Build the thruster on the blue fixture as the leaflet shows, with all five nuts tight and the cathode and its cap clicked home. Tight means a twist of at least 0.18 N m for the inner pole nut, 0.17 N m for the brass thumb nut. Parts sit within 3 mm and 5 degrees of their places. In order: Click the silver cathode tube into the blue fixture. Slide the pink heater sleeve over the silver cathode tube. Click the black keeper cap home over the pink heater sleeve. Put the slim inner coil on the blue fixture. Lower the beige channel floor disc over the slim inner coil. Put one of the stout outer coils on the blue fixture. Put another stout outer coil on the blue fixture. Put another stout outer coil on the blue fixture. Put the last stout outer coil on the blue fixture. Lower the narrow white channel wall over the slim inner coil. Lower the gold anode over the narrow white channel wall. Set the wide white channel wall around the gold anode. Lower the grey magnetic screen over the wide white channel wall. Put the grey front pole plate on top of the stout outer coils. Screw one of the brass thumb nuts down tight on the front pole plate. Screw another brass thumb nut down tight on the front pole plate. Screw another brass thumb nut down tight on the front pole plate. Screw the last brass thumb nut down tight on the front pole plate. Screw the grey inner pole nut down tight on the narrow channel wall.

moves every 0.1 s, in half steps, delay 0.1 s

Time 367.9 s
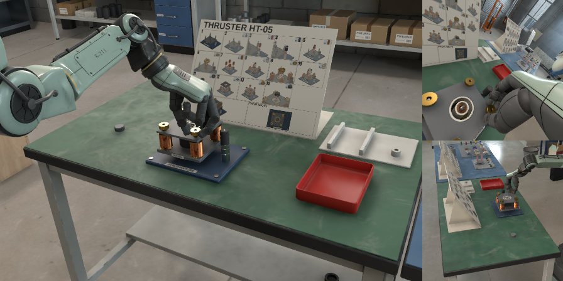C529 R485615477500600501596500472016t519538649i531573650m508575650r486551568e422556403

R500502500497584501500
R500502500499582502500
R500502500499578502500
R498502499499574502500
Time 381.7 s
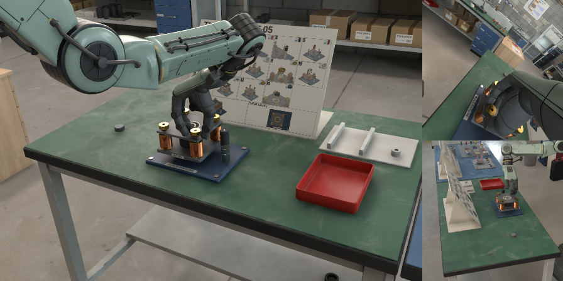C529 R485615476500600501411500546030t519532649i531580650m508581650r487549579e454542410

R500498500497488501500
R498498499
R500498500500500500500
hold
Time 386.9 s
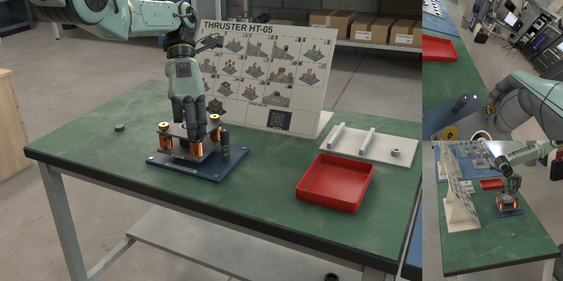C529 R485615477500600500517500401020t520536649i531576650m508576651r486552567e439533432

R498500499501440498500t500495500i500504500r500498507
R498500499501432498500t500497500m500503499r500497508
R498500499499428497500r500498508
R498500499501422498500m500499500r500499505
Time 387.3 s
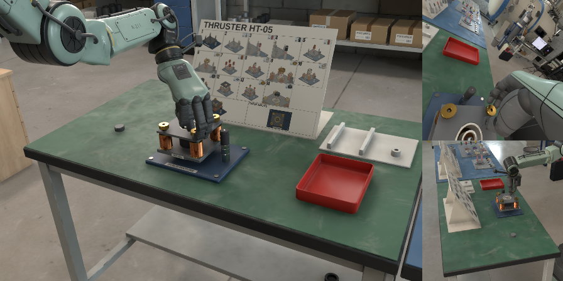C529 R485615477499600500560500420030t520531649i531580650m508581650r487549575e429547419

R498500499501418498500r500500504
R499500497501416498500
R499500497501416498500
R499500497501420498500
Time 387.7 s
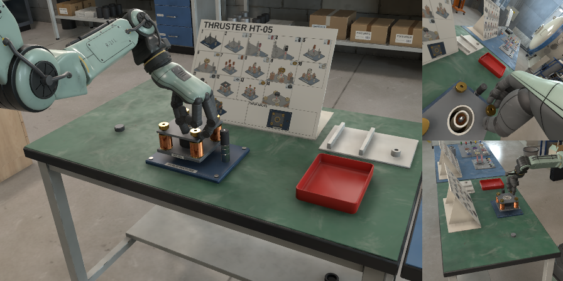C529 R485615477499600499595501470030t519531649i531580650m508581650r487548580e422557400

R500500500501424498500
R500500500503428499500
R498500499503432499500
R501498498503436499500
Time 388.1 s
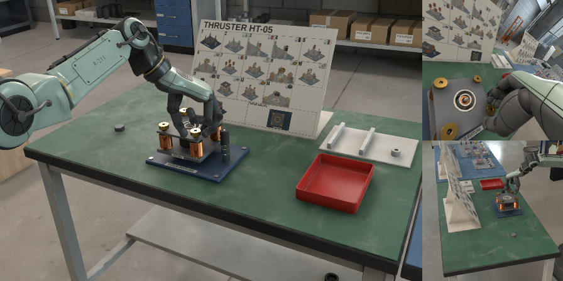C529 R484615476499600499596501526030t519531649i531580650m508581650r487548580e418562386

R501498498503440499500
R501500498503444499500
R503500499503446499500
R504500498500446500500
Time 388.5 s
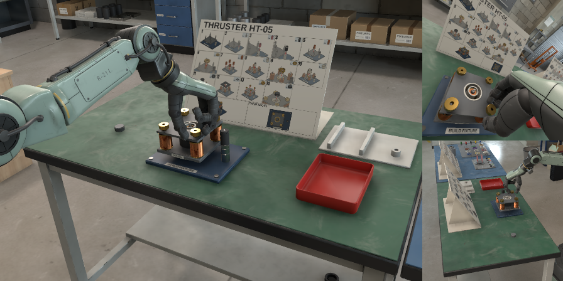C529 R484615476500600500575500566030t519531649i531580650m508581650r487548580e418563381

R504500498500446500500
R503500499502446501500
R503500499502444501500
R503498499500442500500
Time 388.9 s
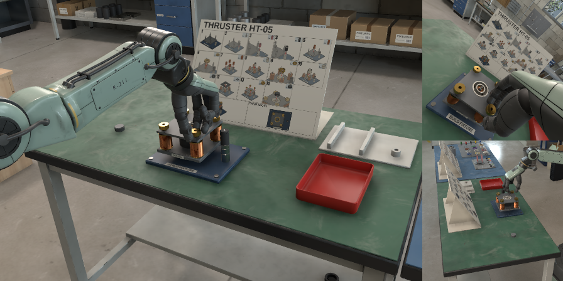C529 R485615476501600500541500591030t519531649i531580650m508581650r487548580e421562381

R503500499499442502500
R500500500499438502500
R502500501499434502500
R503500499499430502500
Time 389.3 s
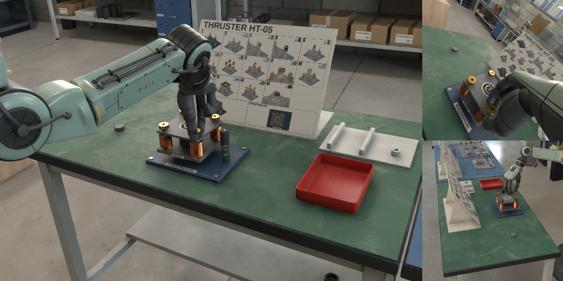C529 R485615476501600500495500600030t519531649i531580650m508581650r487548580e430560387

R503500499499426502500
R502500501499420502500
R503498502499418502500
R503498502499418502500
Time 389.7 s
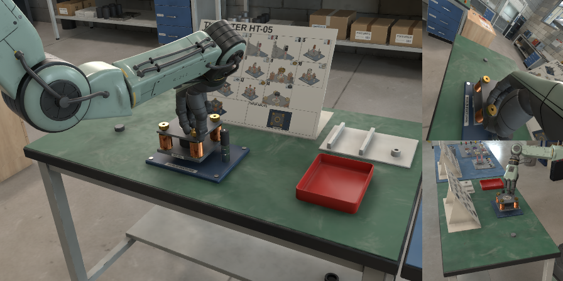C529 R485615476501600500441500581030t519531649i531580650m508581650r487548580e445551399

R502498501497422501500
R500498500497430501500
R498498499497456501500
R498498499497484501500
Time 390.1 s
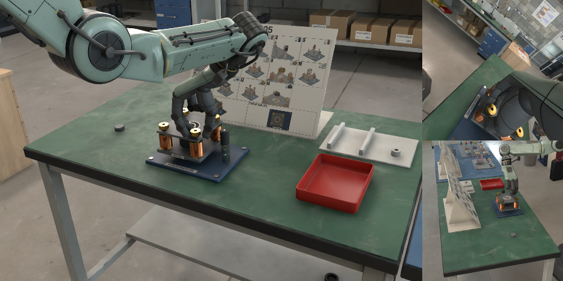C529 R485615476500600501408500538030t519531649i531580650m508581650r487548580e455540411

hold
hold
hold
hold
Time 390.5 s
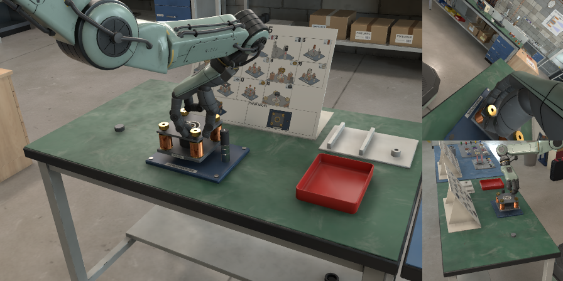C529 R485615476500600500406500535030t519531649i531580650m508581650r487548580e456540412

Rt500503500i500497500m500497500
R500500500500506500500t500507500i500495500m500494500
R500500500500532500500t500505500i500495500m500495500
R499500497500560500500t500504500i500495500m500495500
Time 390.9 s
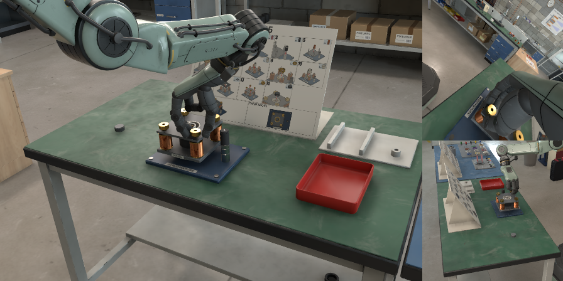C529 R485615476500600500408500540022t520536649i531577650m508577650r487548580e454542409

R499500497501576498500t500504500i500499500m500501500
R499500497501582498500t500504500
R499500497502584501500t500501499i500498499m500497499
R500500500503582499500t501507498i499494499m500492498r500500498
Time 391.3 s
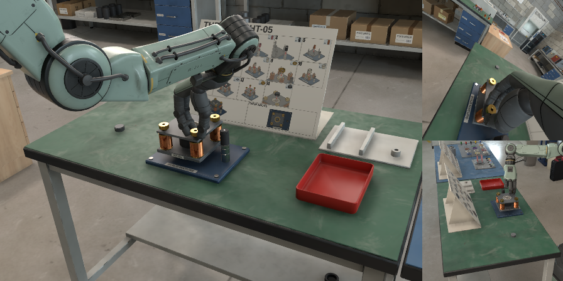C529 R485615476500600499445501584019t519539649i531576650m508578650r487548580e440555395

R499500502501578498500t502513496i498490497m500489496r500500496
R500500500501572498500t502516495i498490497m499489496
R500500500501568498500i498490497r500500496
R501500498501564498500t501516495r500500497
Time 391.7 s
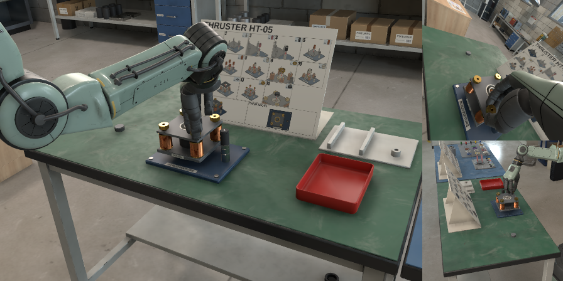C529 R485615476499600499500501600016t520540648i531573650m508575650r487548576e427561385

R501500498501560498500r500500497
R500500500501558498500r500501497
R500500500501556498500
R501500498501556498500r500501497
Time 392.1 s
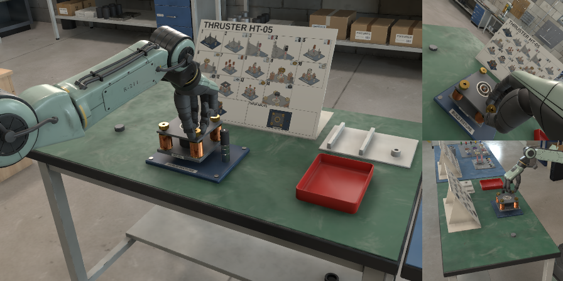C529 R484615476500600500545500589015t520540648i531573650m507575650r487549572e420563381

R501500498500556500500
R500500500500554500500r500501497
R500500500498554499500
R501500498498556499500
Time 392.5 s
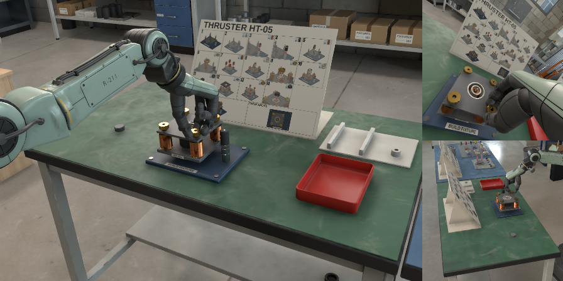C529 R484615476500600500577500563015t520540648i531573650m507575650r487550569e418563382

R501500498500558500500t500516495r500501499
R500500500500562500500
R500500500497566501500
R501500498497570501500
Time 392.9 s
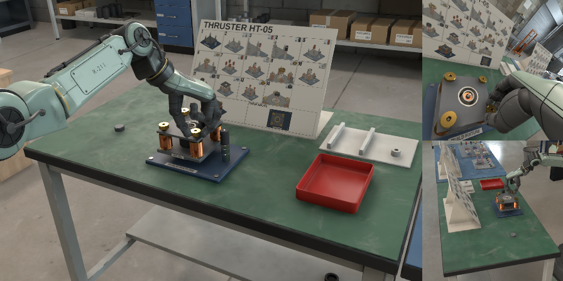C529 R484615477500600501598500522015t520540648i531573650m507575650r486551568e419561389

R500500500498574499500
R500500500500578500500
R500500500499582502500
R500500500499582502500
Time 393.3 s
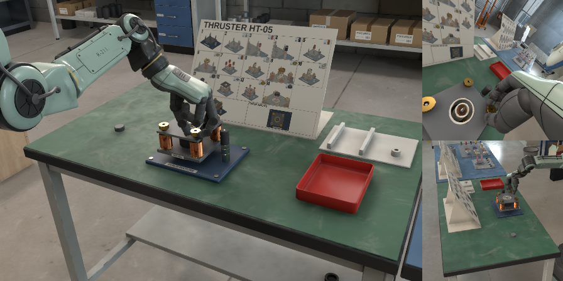C529 R485615477501600501590500457015t520539648i531573650m507574650r486551568e423555406

R501500498499582502500
R501500498499578502500
R501500498499574502500
R501500498499568502500
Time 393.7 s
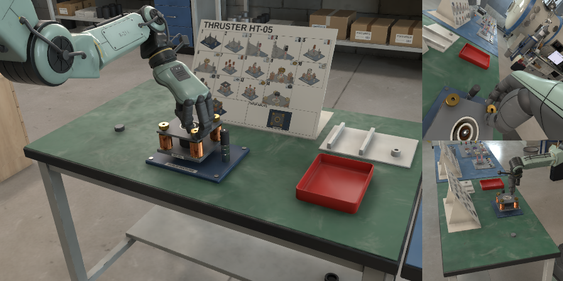C529 R485615477501600501556500417015t520539648i531573650m507574650r486551568e432543423

R501500498499560502500
R500500500499552502500
R500500500499548502500
R499500497501532503500
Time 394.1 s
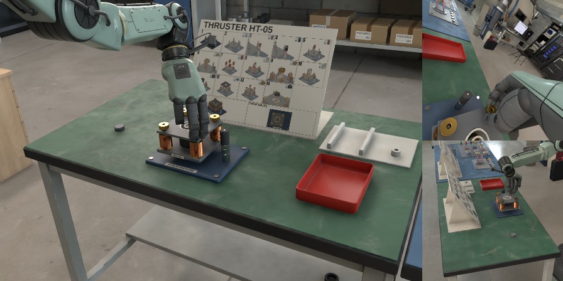C529 R485615477501600500514500401015t520539648i531573650m507574650r486551568e442529435

R498500499502512501500
R498500499
hold
Rt500514496i499493498m500493498
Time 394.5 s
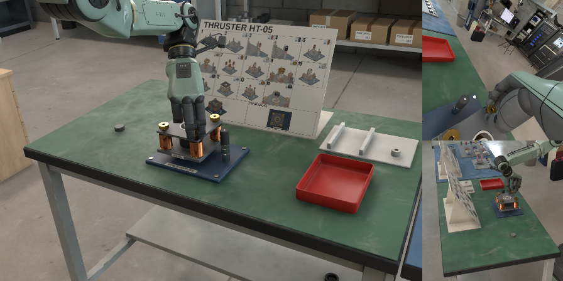C529 R485615477501600500504500400015t520539648i531572650m507574650r486551568e443527436

R498500499499498502500t500506498i500497499m500497499
Rt500499500i500501500m500501500
R498500499500496500500
R498500499500494500500i499501500m500501500
